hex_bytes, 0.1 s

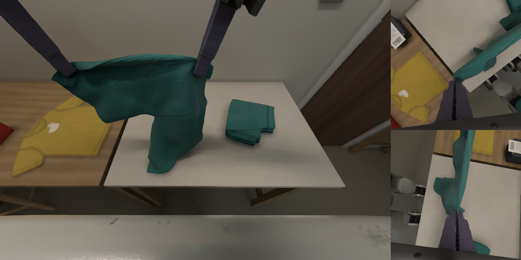R 12 152 266, -31 95 7, 1 -7 100, 3. L -267 151 265, 0 99 10, 85 6 -52, 3. Base. Head 0 54. Camera 1291, 0 81 58, 100 0 0

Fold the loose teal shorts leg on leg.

7F285D80D800800800FF68567DB80E800800800FF1800800800800800
